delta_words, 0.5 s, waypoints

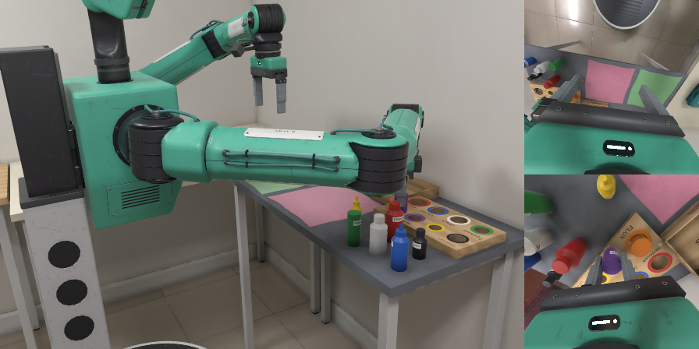R 331 469 1099, 0 100 -1, 23 1 97, 32. L 9 229 1190, 0 100 0, -46 0 89, 110. Base. Camera 546, -1 33 94, 100 5 0

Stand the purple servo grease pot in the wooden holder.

R right 39 down 6 near 2 tipaway 0 close 10 L right 0 tipaway 0 B500500500
